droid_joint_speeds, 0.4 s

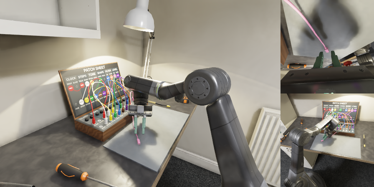R joints -8 42 52 25 114 45, 554 94 787, -51 33 -80, -55 -84 1, 24. Torso joints 135. Camera 66 427 1183, 78 -52 -33, -54 -84 5

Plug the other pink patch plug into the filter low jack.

[-0.08, -0.01, 0.17, -0.05, -0.13, -0.12, 0.78, 0.000]
